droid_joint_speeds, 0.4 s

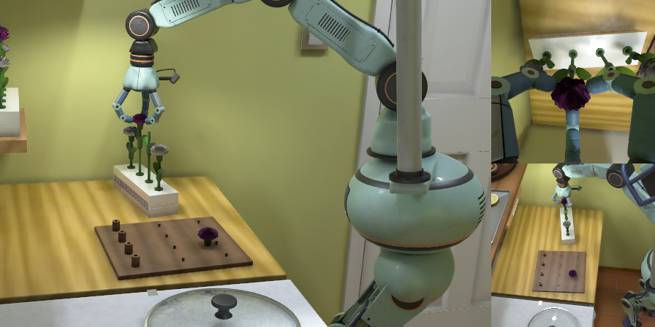R joints -12 43 66 -2 64 -93, 603 133 199, 1 0 -100, -27 96 0, 39, tips 0 -30 131, 22 12 130, -24 13 131. Torso joints 286. Base. Camera -255 1771 661, 31 -90 -29, -94 -34 6

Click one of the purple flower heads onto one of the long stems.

[-0.01, -0.05, 0.02, 0.00, 0.03, 0.01, 0.82, 0.000, -0.008, 0.000, 0.014, 0.006, 0.007, -0.014, 0.007, 0.007, 0.000, 0.000, 0.000, 0.000]
